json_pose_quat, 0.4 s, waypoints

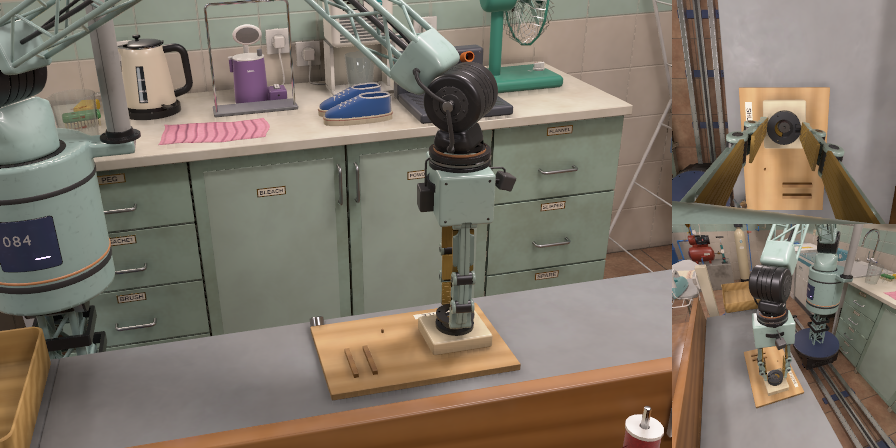R 664 758 80, 0 0 -100, 99 -14 0, 60. Base. Camera 1634 392 707, -89 16 -43, 20 98 -4
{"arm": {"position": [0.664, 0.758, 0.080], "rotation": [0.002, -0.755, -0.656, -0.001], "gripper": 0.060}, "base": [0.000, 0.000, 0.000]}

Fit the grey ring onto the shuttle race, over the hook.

{"arm": {"position": [0.665, 0.757, 0.067], "rotation": [0.001, -0.753, -0.658, -0.002], "gripper": 0.051}, "base": [0.000, 0.001, 0.000]}
